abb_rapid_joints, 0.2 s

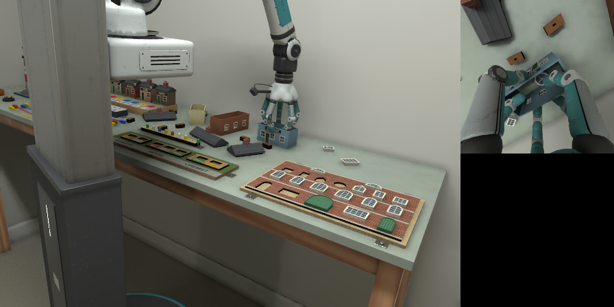R joints 2 48 104 0 28 -11, 574 -17 911, 0 0 -100, 99 16 0, 59, tips 0 -39 146, 28 -9 144, 21 29 146, -21 30 146, -29 -9 145. Torso joints 829. Base. Camera -315 -819 1244, 61 71 -35, 77 -63 6
MoveAbsJ [2.0,48.1,104.2,0.2,27.6,-11.4], vmax, fine, tool0;
g_MoveTo 58.6;
Set_thumb [0.0,-39.4,146.4];
Set_index [27.8,-8.8,144.2];
Set_middle [21.1,29.3,146.3];
Set_ring [-21.0,29.7,146.2];
Set_little [-29.4,-9.2,144.5];
Set_torso [829.2];
Set_base [0.0,0.0,0.0];

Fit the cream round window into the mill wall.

MoveAbsJ [4.4,48.4,103.3,0.1,28.0,-13.7], vmax, fine, tool0;
g_MoveTo 43.6;
Set_thumb [0.0,-32.4,144.4];
Set_index [27.7,-8.6,144.3];
Set_middle [20.1,23.3,144.3];
Set_ring [-20.0,23.7,144.2];
Set_little [-29.3,-9.1,144.6];
Set_base [0.0,-0.1,0.0];
